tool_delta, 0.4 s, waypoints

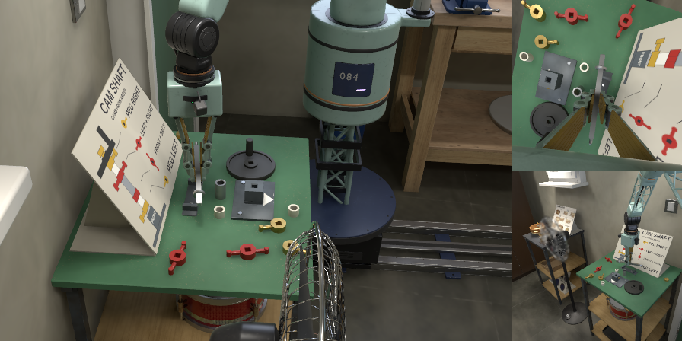R -111 895 1228, 1 100 -6, -99 1 -11, 11. Camera 979, 2 59 81, 100 -3 0

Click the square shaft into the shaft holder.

R508462451493453454489
